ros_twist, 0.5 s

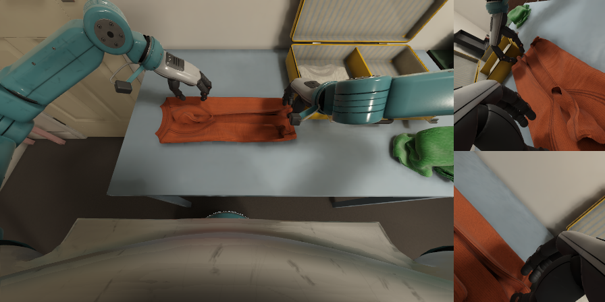R 506 -186 40, 16 1 -99, 98 11 15, 28, tips 15 26 125, 21 68 125, 4 68 126. L 528 107 62, 18 0 -98, -8 100 -1, 44, tips 15 -17 125, 21 -76 125, 4 -77 125. Base. Head 1 66. Camera 195 1 409, 41 0 -91, 1 -100 0

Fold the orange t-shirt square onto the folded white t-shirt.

right_twist: {linear: {x: -0.029, y: 0.000, z: 0.049}, angular: {x: -0.06, y: 0.14, z: 0.54}}
right_gripper: {position: 0.028}
right_thumb: {thumb_x: 0.000, thumb_y: 0.000, thumb_z: 0.000}
right_index: {index_x: 0.000, index_y: 0.000, index_z: 0.000}
right_middle: {middle_x: 0.000, middle_y: 0.000, middle_z: 0.000}
left_twist: {linear: {x: -0.024, y: -0.005, z: -0.036}, angular: {x: 0.02, y: 0.02, z: -0.06}}
left_gripper: {position: 0.044}
left_thumb: {thumb_x: 0.000, thumb_y: 0.000, thumb_z: 0.000}
left_index: {index_x: 0.000, index_y: 0.000, index_z: 0.000}
left_middle: {middle_x: 0.000, middle_y: 0.000, middle_z: 0.000}
cmd_vel: {linear: {x: 0.000, y: 0.000}, angular: {z: 0.000}}
head: {pan: 0.00, tilt: 0.00}
